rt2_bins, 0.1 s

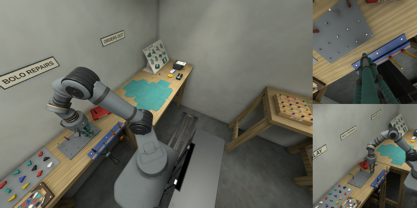R 515 54 933, -2 0 -100, 18 -98 0, 13. Base. Camera -21 101 1597, 33 -57 -75, -86 -50 0

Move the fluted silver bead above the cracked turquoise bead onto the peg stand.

0 140 129 122 128 128 128 236 128 128 128
